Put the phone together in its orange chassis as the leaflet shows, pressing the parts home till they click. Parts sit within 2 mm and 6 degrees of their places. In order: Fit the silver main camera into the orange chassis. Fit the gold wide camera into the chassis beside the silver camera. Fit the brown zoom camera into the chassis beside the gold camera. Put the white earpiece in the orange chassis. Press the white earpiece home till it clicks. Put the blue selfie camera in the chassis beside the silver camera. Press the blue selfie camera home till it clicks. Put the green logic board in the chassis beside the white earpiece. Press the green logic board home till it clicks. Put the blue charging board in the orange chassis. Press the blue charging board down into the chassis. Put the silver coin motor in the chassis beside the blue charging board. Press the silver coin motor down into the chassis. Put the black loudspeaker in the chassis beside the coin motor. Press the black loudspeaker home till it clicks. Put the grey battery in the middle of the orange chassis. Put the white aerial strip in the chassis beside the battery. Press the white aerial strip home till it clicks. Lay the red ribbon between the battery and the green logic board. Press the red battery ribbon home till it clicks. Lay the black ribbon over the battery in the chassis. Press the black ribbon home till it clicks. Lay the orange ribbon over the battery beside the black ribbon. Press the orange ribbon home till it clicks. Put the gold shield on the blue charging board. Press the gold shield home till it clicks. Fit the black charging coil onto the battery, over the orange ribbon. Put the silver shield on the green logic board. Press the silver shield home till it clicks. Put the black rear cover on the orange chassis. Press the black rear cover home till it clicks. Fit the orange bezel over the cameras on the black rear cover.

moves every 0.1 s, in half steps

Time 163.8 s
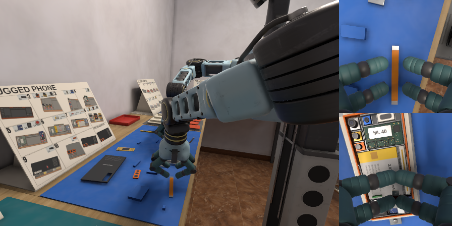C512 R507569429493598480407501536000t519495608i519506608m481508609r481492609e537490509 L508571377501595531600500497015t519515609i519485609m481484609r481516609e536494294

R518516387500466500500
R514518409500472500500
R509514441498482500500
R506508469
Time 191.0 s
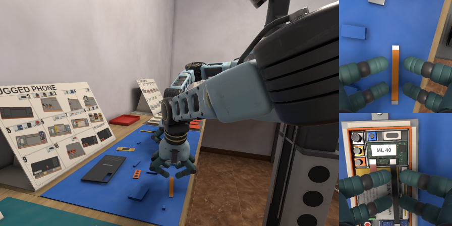C512 R504573426492595471403500526008t519488609i519512609m481512609r481488609e536495508 L508571377501595531600500497015t519515609i519485609m481484609r481516609e536494294

hold
R502500498
hold
R502500500
hold
R502502500
R502506500
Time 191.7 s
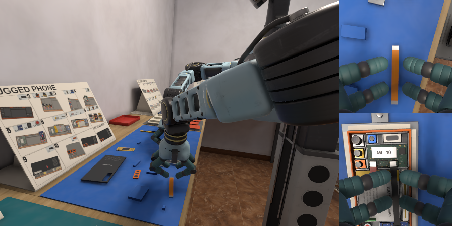C512 R504573426492595471403500526008t519488609i519512609m481512609r481488609e536495507 L508571377501595532600500497015t519515609i519485609m481484609r481516609e536494294

R502508500
R502508500
hold
hold
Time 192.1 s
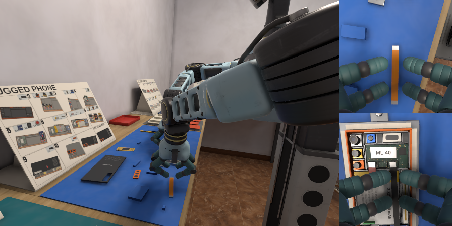C512 R504575426492595471403500526008t519488609i519512609m481512609r481488609e536495507 L508571377501595532600500497015t519515609i519485609m481484609r481516609e536494294

hold
Rt500505500i500495500m500495500r500504501
hold
Rt500505500i500495500m500495500r500504501
Rt500505499i500495500m500499500r500505500
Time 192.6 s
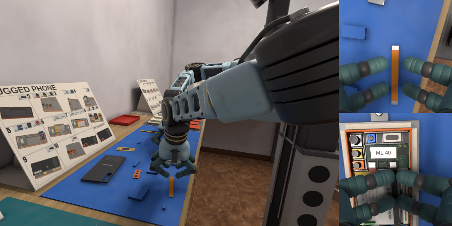C512 R504575426492595471403500526000t519492609i519508609m481508609r481492609e535495507 L508571377501595532600500497015t519515609i519485609m481484609r481516609e536494294

Rt500501498i500498498m500498498r500502498
R500498502t500502498i500497497m500496497r500503497
Rt500503498i500495497m500494497r500504497
Rt500504498i500495497m500493496r500505497
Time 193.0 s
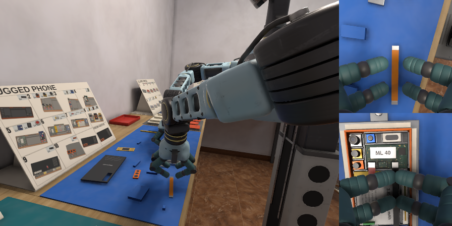C512 R504575426492595471403500526000t519494608i519506608m481508609r481493609e535495507 L508571377501595532600500497015t519515609i519485609m481484609r481516609e536494294

Ri500495497r500506496
Rt500504497i500494496m500493495r500507495
Rm500492495
Rt500504497i500493495m500492494r500508494
Rt500505497m500491494r500509494
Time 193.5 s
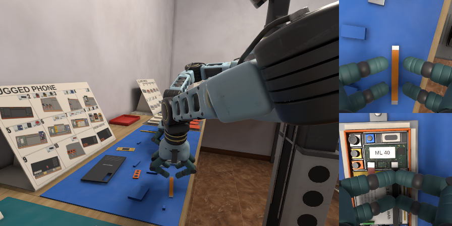C512 R504574426492595471403500526000t519495608i519506608m481507609r481492609e536495507 L508571377501595532600500497015t519515609i519485609m481484609r481516609e536494294

R502498500500498500500t500505496i500492494m500491493r500509493
R502498500500494500500m500490492r500510493
R502498500500492500500t500506496r500511492
R502500500i500491493m500489491
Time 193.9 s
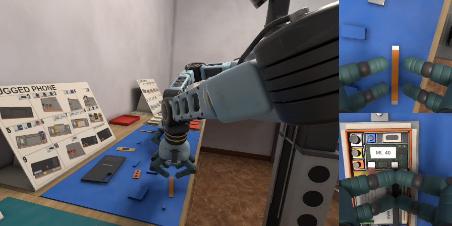C512 R504574426493595471403500524000t519495608i519506608m481507609r481492609e535495507 L508571377501595532600500497015t519515609i519485609m481484609r481516609e536494294

Rt500505496i500492494m500490492r500510492
R502502502t500500498i500498497m500496495r500504495
Rt500495500i500504500m500503499r500498499
Rt500493501i500506501m500505500r500496500
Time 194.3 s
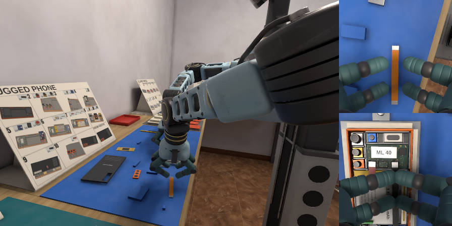C512 R504575426493595471403500523000t519493608i519506608m481507609r481492608e535496507 L508571377501595532600500497015t519515609i519485609m481484609r481516609e536494294

Rm500506500r500495500
Rt500497501m500504501r500496501
Rr500497501
Rr500498501
R502498500r500498501
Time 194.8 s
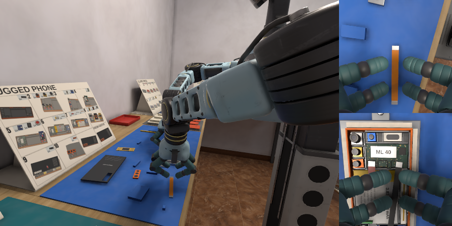C512 R504575426493595471403500523007t519488609i519511609m481512609r481488609e535496507 L508571377501595532600500497015t519515609i519485609m481484609r481516609e536494294

R502494500
R502492500
Rr500500501
Rr500501500
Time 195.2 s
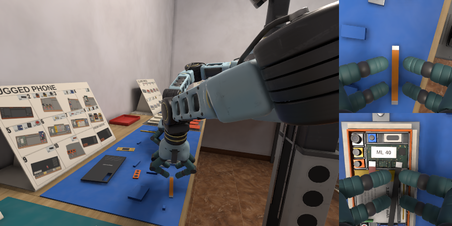C512 R504574426493595471403500523007t519488609i519511609m481512609r481487610e535495507 L508571377501595532600500497015t519515609i519485609m481484609r481516609e536494294

hold
hold
R505498507511500496500
R506500513522500494500
R509500518530502492500
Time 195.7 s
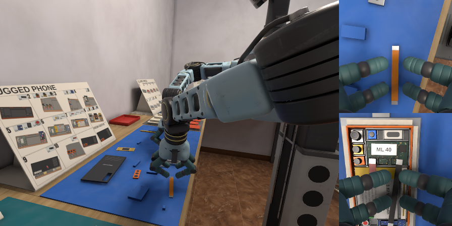C512 R504574427495597477403501523007t519488609i519511609m481512609r481487609e535494506 L508571377501595531600500497015t519515609i519485609m481484609r481516609e536494294

R508502520534502492500
R510504522534502490500
R508508520534502492500
R507510516526500493500
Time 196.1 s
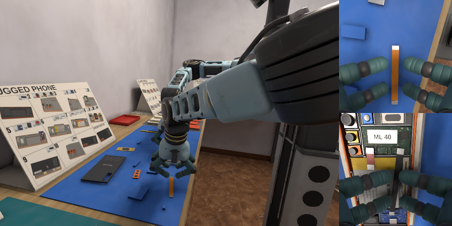C512 R505575430500600495403501524007t519488609i519511609m481512609r481487609e531492500 L508571377501595531600500497015t519515609i519485609m481484609r481516609e536494294

R504512509
hold
hold
hold
Rm500499500
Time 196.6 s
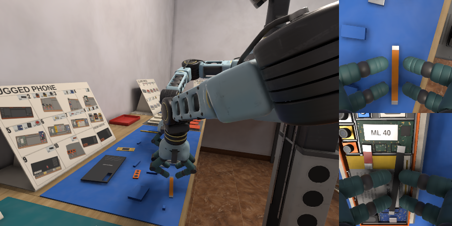C512 R506576431501600499403501524007t519488609i519511609m481512609r481487609e530492497 L508571377501595532600500497015t519515609i519485609m481484609r481516609e536494294

Rt500502499i500497498m500497498r500503498
Rt500501500i500499500m500499500r500501500
Rt500502499i500497499m500498498r500503498
Ri500498499m500498499r500503499
R502500502i500499499r500502499
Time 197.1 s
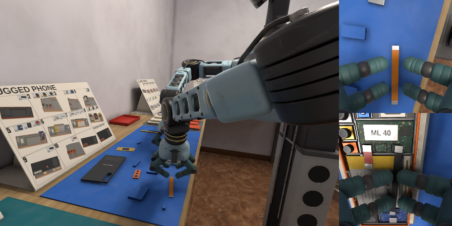C512 R506576431501600499403501524003t519490608i519509608m481510608r481490608e530492497 L508571377501595532600500497015t519515609i519485609m481484609r481516609e536494294

R502498502t500499500i500501500m500501500r500499500
R502496502t500498501i500503501m500503501r500497501
R502492502
R502492502m500502501
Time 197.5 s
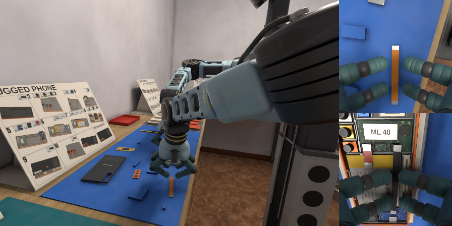C512 R506576431501600499403501524007t519488609i519511608m481512608r481488609e530492497 L508571377501595532600500497015t519515609i519485609m481484609r481516609e536494294

hold
R502496500
hold
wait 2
R504502503500502502500
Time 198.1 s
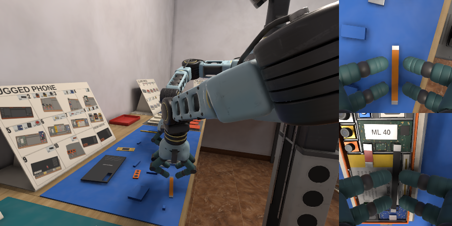C512 R505575431501600499403501524007t519488609i519512608m481512609r481488609e530492497 L508571377501595532600500497015t519515609i519485609m481484609r481516609e536494294

R504504503
R504506503
hold
R502504500
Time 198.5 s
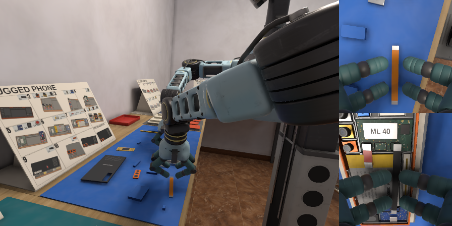C512 R506576431500600499403500524007t519488609i519512608m481512609r481488609e530492497 L508571377501595532600500497015t519515609i519485609m481484609r481516609e536494294

hold
Rt500505500i500496500m500495500r500505500
hold
Rt500505500i500496500
